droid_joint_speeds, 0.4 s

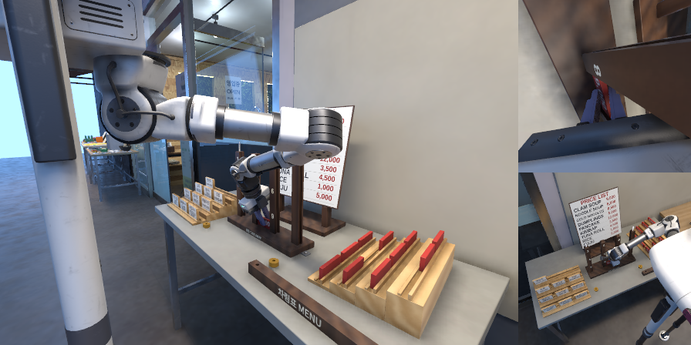R joints 39 86 -116 126 -135 74 8, 659 137 52, 42 0 -91, 91 1 42, 17. Torso joints 656. Base. Camera 131 -537 391, 59 79 -18, 80 -60 -1

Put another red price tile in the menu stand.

[0.00, 0.00, 0.00, 0.00, 0.00, 0.00, 0.00, 0.72, 0.000, 0.000, 0.000, 0.000]
